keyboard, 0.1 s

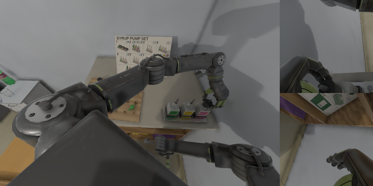R 192 732 52, 23 75 -62, 58 40 70, 96, tips 15 -12 123, 21 106 124, 4 106 125, -13 107 122, -28 104 102. L 365 473 287, 0 100 -1, -49 1 87, 32, tips 15 -23 124, 23 -70 125, 6 -69 125, -10 -43 56, -22 -41 51. Base. Head 37 53. Camera 1418, 0 80 60, 100 0 0

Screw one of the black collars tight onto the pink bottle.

L> s1 q1 x15 thumb 0 7 2 index 1 -4 1 middle 0 -2 1
